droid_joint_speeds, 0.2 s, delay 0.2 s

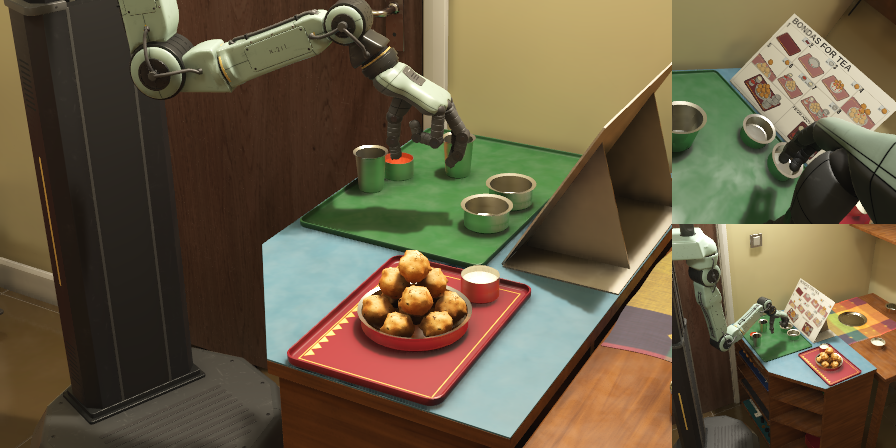R joints -40 1 110 -3 -75 4, 459 329 118, 0 -1 -100, 81 58 0, 79, tips 19 7 149, 31 105 150, 8 105 150, -14 49 80. Torso joints 728. Camera 1797 -844 861, -72 53 -44, 60 80 -3

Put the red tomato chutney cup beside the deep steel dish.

[-0.55, -0.16, 0.17, -0.19, 0.00, 0.32, 0.32, 0.000, 0.000, 0.000, 0.000, 0.000, 0.000, 0.000, 0.000, 0.000, 0.000, 0.000, 0.000, 0.000]
